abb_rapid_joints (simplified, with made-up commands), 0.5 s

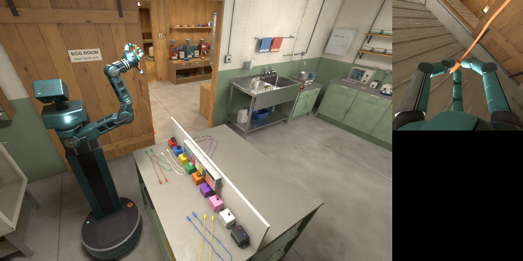R joints -76 104 88 31 -86 -71, 0 460 1734, -82 48 32, -50 -87 0, 16, tips 0 -15 152, 15 8 152, -14 8 152. Torso joints 644. Base. Camera 1198 190 1943, -71 43 -56, 50 87 3
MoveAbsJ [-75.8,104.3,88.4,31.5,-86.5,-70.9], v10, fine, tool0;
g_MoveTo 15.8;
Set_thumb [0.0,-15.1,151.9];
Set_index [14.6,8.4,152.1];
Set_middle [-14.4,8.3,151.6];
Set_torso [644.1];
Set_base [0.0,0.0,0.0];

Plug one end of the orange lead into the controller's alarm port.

MoveAbsJ [-74.5,104.2,88.2,32.6,-86.0,-70.6], v30, fine, tool0;
g_MoveTo 0.8;
Set_thumb [0.0,-9.2,149.0];
Set_index [11.4,4.3,149.7];
Set_middle [-15.4,5.3,151.6];
Set_base [23.1,0.0,0.0];
